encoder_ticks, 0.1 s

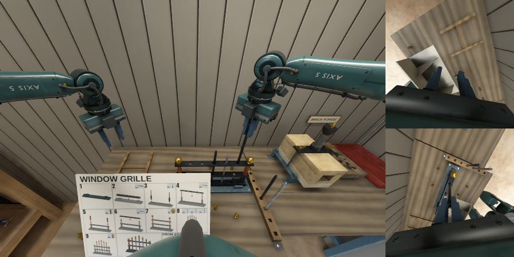R joints 112 43 -101 100 -73 91 111, 460 -191 343, 0 0 -100, -82 -57 0, 9. L joints 123 51 -125 98 -71 80 91, 471 286 300, 0 0 -100, 78 -63 0, 38. Torso joints 497. Base. Camera 116 0 619, 80 0 -60, 0 -100 0
3326,2539,893,3184,1213,3086,3309,9,3451,2625,623,3166,1244,2954,3078,38,497,0,0,2048

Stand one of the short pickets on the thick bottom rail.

3300,2543,882,3198,1189,3059,3315,0,3451,2625,623,3166,1244,2954,3078,38,497,0,0,2048
